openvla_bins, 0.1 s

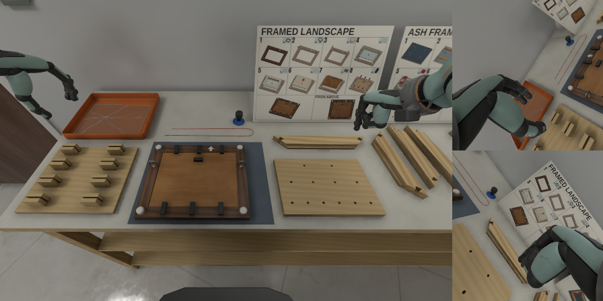R 304 -54 442, 0 64 77, -20 -76 63, 0, tips 18 37 67, 15 40 105, 5 37 62. L -319 -89 368, 0 63 78, -30 74 -60, 44, tips 12 -11 104, 18 -68 105, 3 -68 105. Base. Head 0 41. Camera 1330, 0 -63 -77

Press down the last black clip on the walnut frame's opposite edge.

128 128 128 128 128 128 0 128 128 128 128 128 128 128 128 128 128 128 128 128 128 128 140 128 128 128 128 128 128 128 128 128 128 128 128 128 128
